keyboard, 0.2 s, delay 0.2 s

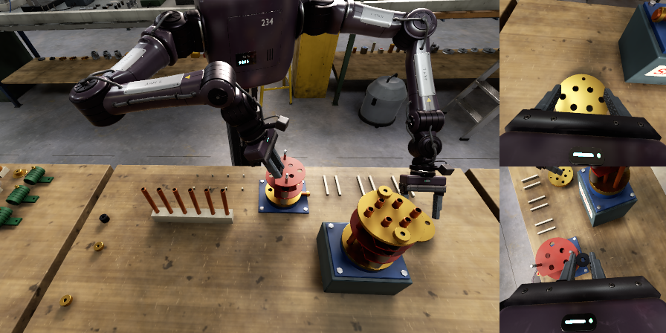R 58 503 434, 47 87 -16, -32 0 -95, 24. L 498 670 381, -5 71 -71, -100 0 8, 82. Base. Camera 736, -3 75 67, 100 4 0

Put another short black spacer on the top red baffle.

R> d5 f5 w3 x24
